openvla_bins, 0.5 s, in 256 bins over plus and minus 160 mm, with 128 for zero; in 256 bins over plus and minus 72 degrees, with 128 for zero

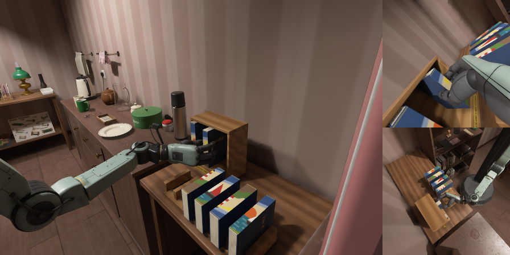R 69 67 816, 77 -18 61, 64 26 -73, 23, tips 19 34 148, 28 75 150, 5 76 150, -16 76 146. Camera 525, -6 -91 -40

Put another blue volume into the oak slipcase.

128 128 128 128 128 128 55 127 98 140 130 148 135 128 137 132 128 133 129
